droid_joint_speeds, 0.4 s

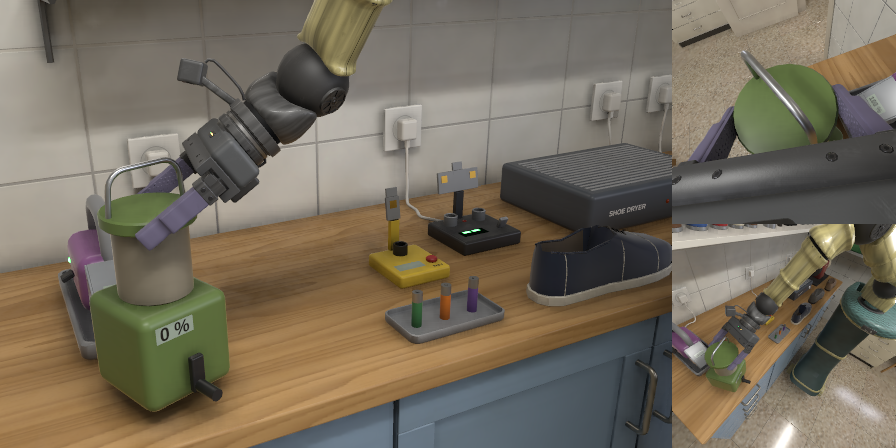R joints 28 58 -15 95 131 41 36, 655 -348 212, 81 -12 -58, -15 -99 0, 99. Torso joints 871. Camera 782 347 460, -42 -84 -36, -89 45 -1

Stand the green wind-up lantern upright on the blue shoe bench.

[0.00, 0.05, 0.00, -0.01, 0.05, 0.03, -0.04, 0.19, 0.000]
